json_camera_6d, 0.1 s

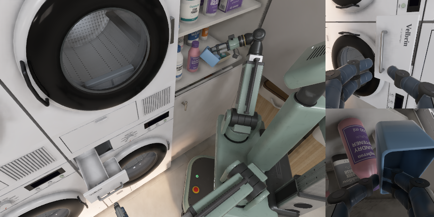R 268 -322 1104, -92 21 34, -20 51 -83, 0, tips 0 -7 145, 12 7 146, -12 7 146. L -183 416 825, -49 -27 83, -26 -86 -43, 22, tips 0 20 146, 12 -19 146, -12 -19 147. Camera 959, -1 -64 -77
{"right": {"position": [0.268, -0.322, 1.104], "rotation": [0.351, 0.832, 0.430, -0.197, 0.515, -0.834], "gripper": 0.000, "thumb": [0.000, -0.007, 0.145], "index": [0.012, 0.007, 0.146], "middle": [-0.012, 0.007, 0.146]}, "left": {"position": [-0.183, 0.416, 0.825], "rotation": [-0.831, 0.429, -0.354, -0.259, -0.862, -0.435], "gripper": 0.022, "thumb": [0.000, 0.020, 0.146], "index": [0.012, -0.019, 0.146], "middle": [-0.012, -0.019, 0.147]}}

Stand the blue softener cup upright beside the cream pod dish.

{"right": {"position": [0.298, -0.329, 1.152], "rotation": [0.407, 0.847, 0.343, -0.395, 0.502, -0.770], "gripper": 0.000, "thumb": [0.000, 0.010, 0.135], "index": [0.012, -0.008, 0.139], "middle": [-0.012, -0.008, 0.139]}, "left": {"position": [-0.183, 0.416, 0.825], "rotation": [-0.831, 0.428, -0.354, -0.259, -0.862, -0.435], "gripper": 0.022, "thumb": [0.000, 0.021, 0.145], "index": [0.012, -0.020, 0.146], "middle": [-0.012, -0.020, 0.146]}}
